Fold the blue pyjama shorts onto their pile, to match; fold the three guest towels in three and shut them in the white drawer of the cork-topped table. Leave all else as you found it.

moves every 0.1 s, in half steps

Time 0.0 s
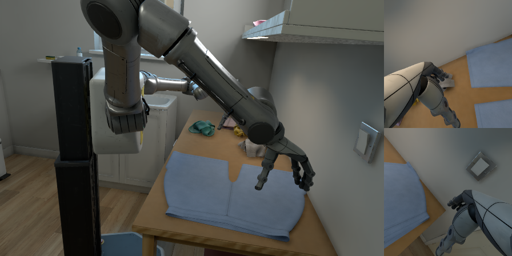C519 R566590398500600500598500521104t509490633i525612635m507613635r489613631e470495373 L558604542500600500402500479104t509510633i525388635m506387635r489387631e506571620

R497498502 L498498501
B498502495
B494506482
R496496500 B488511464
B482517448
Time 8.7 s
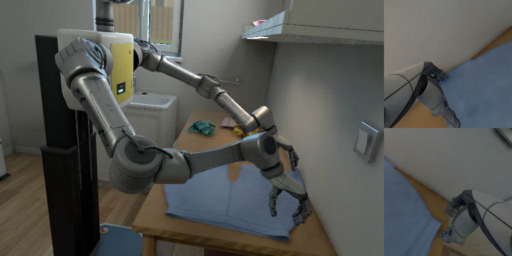C519 R582625412500600500598500478045t514520634i525582635m506582635r489582631e475575381 L611633510499600500403500522104t509510633i525388635m506387635r489387631e526563581

R525540513 L507530503
R513522509 L501518502
hold
hold
L498496501
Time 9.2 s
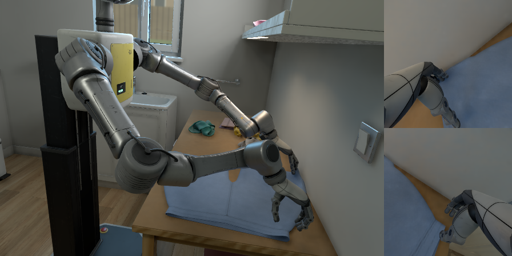C519 R585630413500600500597500478045t514520634i525582635m506582635r489582631e477577385 L611636510500600500403500522104t509510633i525388635m506387635r489387631e525565579

R498498501
hold
hold
R497496502 L496494500
hold
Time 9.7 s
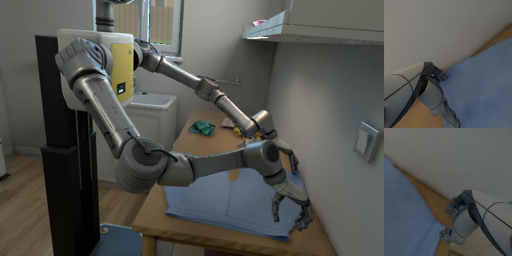C519 R585630413500600500597500478045t514520634i525582635m506582635r489582631e477577385 L611636510500600500403500522104t509510633i525388635m506387635r489387631e525565579

L497496502
hold
hold
L498500501
L498502501
L498506501
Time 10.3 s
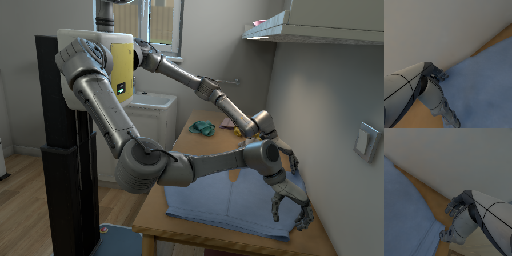C519 R585630413500600500597500478045t514520634i525582635m506582635r489582631e477577385 L611637510500600500402500522104t509510633i525388635m506387635r489387631e525565579

L497510502
L497510502
L498510501
L498510501
L498510501
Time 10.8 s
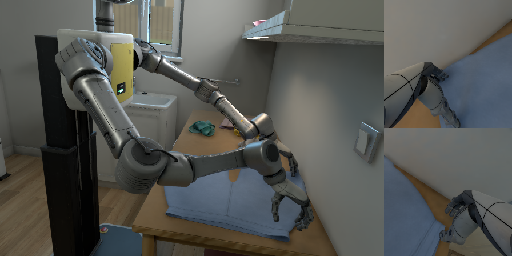C519 R585630413500600500597500478045t514520634i525582635m506582635r489582631e477577385 L612640510500600500403500522104t509510633i525388635m506387635r489387631e525567578

L497510502
L497510502
L497510502
L498508501
L498510501
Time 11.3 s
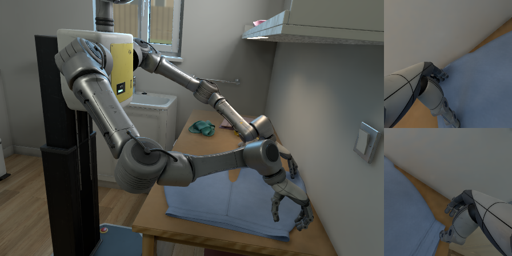C519 R585630413500600500597500478045t514520634i525582635m506582635r489582631e477577385 L612642510500600500403501522104t509510633i525388635m507388635r489387631e524569577

hold
L498498501
hold
L498498501
hold
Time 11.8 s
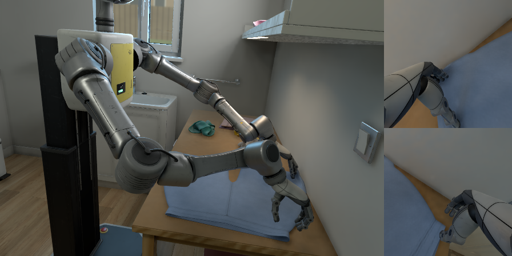C519 R585630413500600500597500478045t514520634i525582635m506582635r489582631e477577385 L612642510500600500402501522104t509510633i525388635m507388635r489387631e524569577

Lm500498501
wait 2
L497504502501500502500
L496504500
L494504501m499499499
L492502503
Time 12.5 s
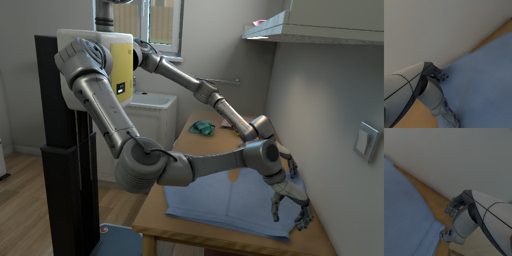C519 R585630413500600500597500478045t514520634i525582635m506582635r489582631e477577385 L611642510501600500402501522104t509510633i525388635m506387635r489387631e524569577

L488502503
L484502505
L478502507m500502501
L476502508m501503501
L472502508m501504501
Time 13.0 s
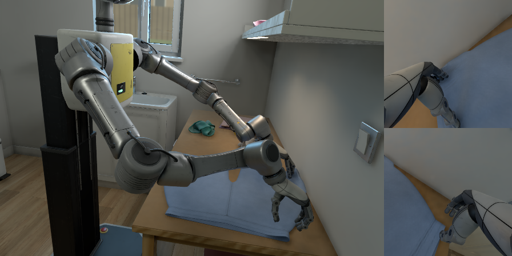C519 R585630413500600500597500478045t514520634i525582635m506582635r489582631e477577385 L608642511501600500403500522104t509510633i525387635m506384635r489387631e523570580

L470502509m501505501
L468502509m500506501
L464502511
L460502511i500501500m500506501
L455504511
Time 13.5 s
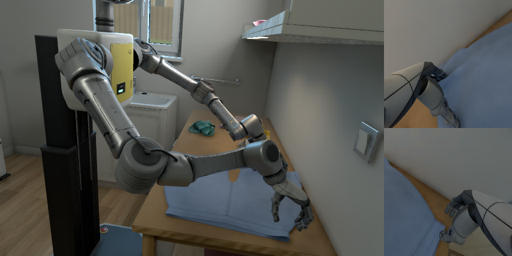C519 R585630413500600500597500478045t514520634i525582635m506582635r489582631e477577385 L600642513501600500403501522104t509510633i525388635m507386635r489387631e520571587

L454502513
L455502511m499505501
L462502512t500501499
L474504507m499505501
L484504505t500501500
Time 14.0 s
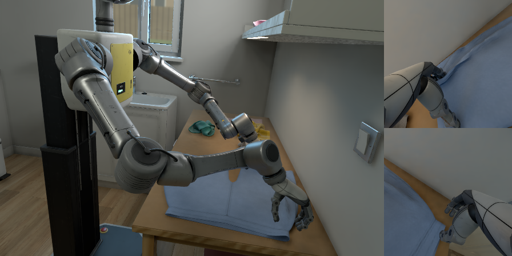C519 R585630413500600500597500478045t514520634i525582635m506582635r489582631e477577385 L591642515501600500403501522104t509510633i525388635m506387635r489387631e517573594

hold
hold
Lt500499500
hold
L490502504
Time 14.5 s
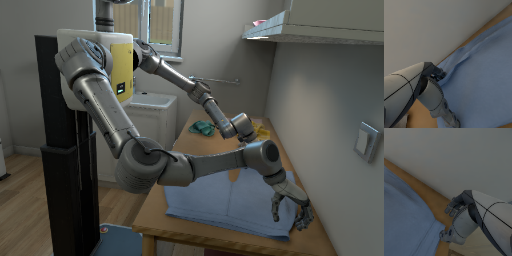C519 R585630413500600500597500478045t514520634i525582635m506582635r489582631e477577385 L591642515501600500403501522104t509510633i525388635m506387635r489387631e517574594

L483502506
L476502508
L475502509m500506501
L481502507
L489502505
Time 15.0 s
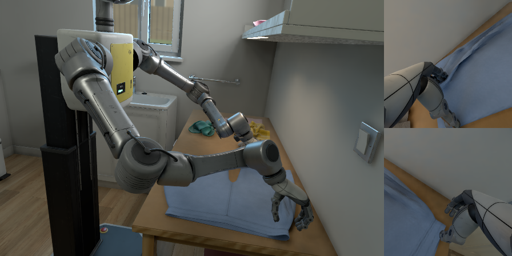C519 R585630413500600500597500478045t514520634i525582635m506582635r489582631e477577385 L587642516501600500403501522104t509510633i525388635m506388635r489387631e515574597

Lm500505501
hold
Lt500497501i500502501m500504501r500501500
L497494502t501493501i500507501m500505500r500504500
L497480502t502490501i500510501m500508500r500507500
L499464503t502489500i500511500m500510500r500509500
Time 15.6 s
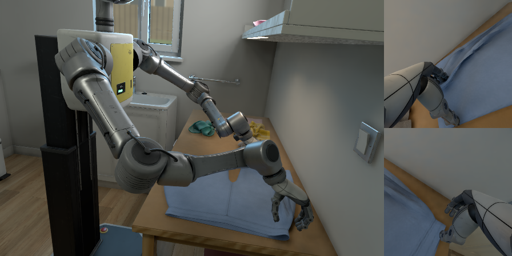C519 R585630413500600500597500478045t514520634i525582635m506582635r489582631e477577385 L586641516500600500403500522093t510503634i525395636m506393635r489391631e515574597

L499450503t502489500i500510500m500510500r500510500
L501454502t502490500i500510500m500510500r500511500
L503468501t502490500i500510500m500510500r500511500
L514482500t502490500i500510500m500510500r500511500
R498500501 L525490498t502491500i500510500m500510500r500510500e514486484
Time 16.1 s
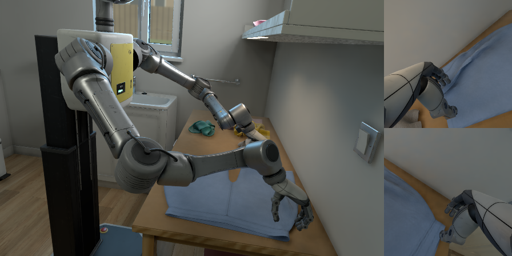C519 R585630413500600500597500478045t514520634i525582635m506582635r489582631e477577385 L588632516500600500402500522059t513486634i525412636m506409636r489409631e517569599

R498502501499500498500 L538494497t500497500i500504500m500505500r500505500e516486476
R498504501 L548496498499500498500t500498501i500503500m500505500r500505500e517490471
R497504499501500497500 L554496497t500501500i500503500m500501500r500504500e516492466
R497504499 L556498495t501486498i499510498m500505499e519490459
R497504499 L559496496501500497500t500498500i500501500m500502500
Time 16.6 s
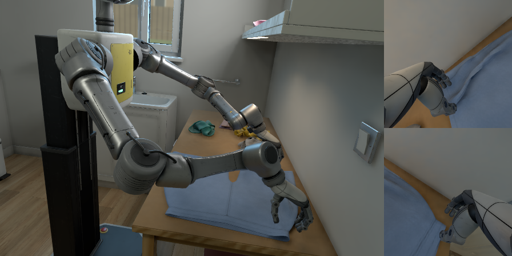C519 R585631413502600500597498478045t514520634i525582635m506582635r489582631e476578385 L601631515500600500403500522044t514479634i525421635m506417635r489417631e522566592

R498506501 L556496495i500497500
R498508501499500498500 L550498497
R498510501 L539502499
R498516501 L531514500
R498520501 L526530500
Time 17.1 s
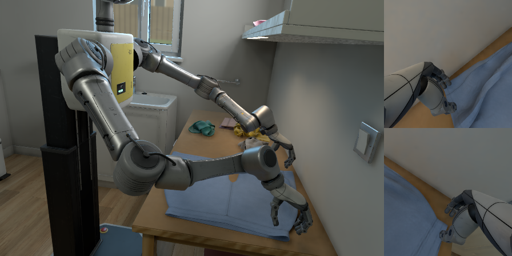C519 R585634413502600499597498478045t514520634i525582635m506582635r489582631e476579386 L613633514500600500403500523045t514480634i525419635m506418635r489418631e525565582

R499520503 L520536502
R501516502 L514530500
R500508500 L506518501
L499508503501500497500
L497500502
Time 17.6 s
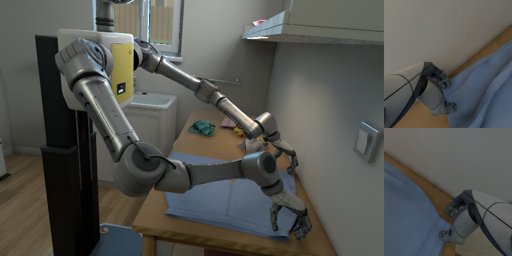C519 R586638413502600499597498478045t514520634i525582635m506582635r489582631e476581387 L617639514501600500403501522045t514480634i525419635m506418635r489418631e525568576

L496498500499500498500
hold
L498498501
R498504504 L498500501
R499508506 L498506501
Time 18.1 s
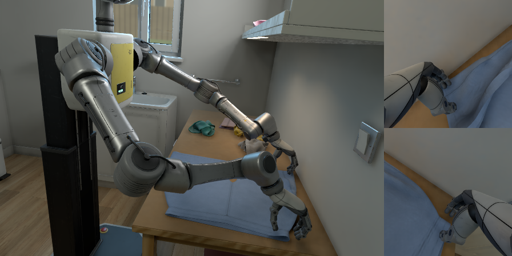C519 R586638413502600499597498478045t514520634i525582635m506582635r489582631e476581388 L617639514501600500403501522045t514480634i525419635m506418635r489418631e524568576

R500510507 L498512501
R500508507 L498514501499500498500
R499512506 L498514501
R497516507 L498514501
R499516506 L498512501
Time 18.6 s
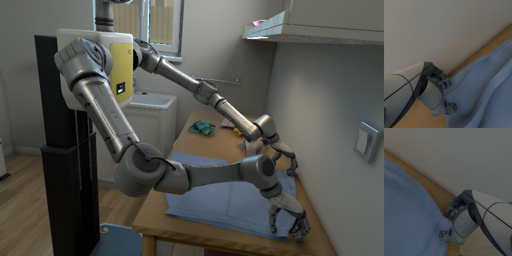C519 R586641415503600500597497478045t514520634i525582635m506582635r489582631e476583390 L617642514502600499403502522046t513481634i525419635m506418635r489418631e524570575

R500514504 L498510501t500499500
Ri500500501 L498506501
R499510503
Rt500501501 Lm500501500
R497506502 Li501500500
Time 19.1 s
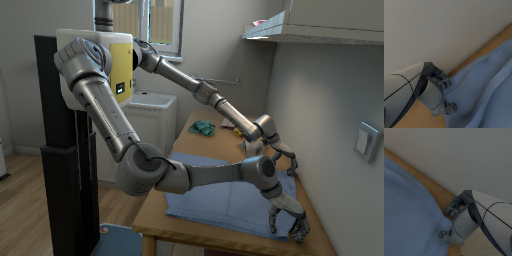C519 R586642415502600499598498478046t513519634i525582636m506582635r489582631e477583390 L617642514502600500403502522046t513480634i525419635m506418635r489418631e524569574

Lt500499500
hold
Lt500498500m501500500
L498506501499500498500
hold
Rt500501500i500498499r500499500 Li500501500m500501500r500501500
Rt501504500i500494499m500497500r500496500 Lt501495500i499504500m499504500r500504500
R499506503t501505500i500495500m500496500r500495500 Li499505500m499505500r500505500
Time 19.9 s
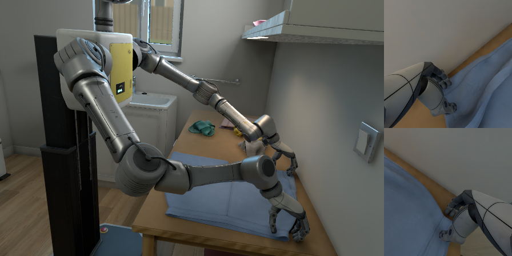C519 R586642415502600499598498478044t514520634i525579635m506581635r489581631e477583390 L617642514502600499403502522044t513480634i525420635m507420635r489419631e524570575

Ri500496500m500496500r500495500 L498504501i500505500m500505500r500505500
Rt501505500i500496500m500496500r500495500 Lt501494500i500505500m500505500r500505500
Rt501506500i500496500m500496500r500495500 Li500505500m500505500r500505500
Ri500496501m500496501r500495500 Lt500498500i500505500m500505500r500505500
R498504501t501503499i500496500m500496500r500495500 Li500505500m500505500r500505500
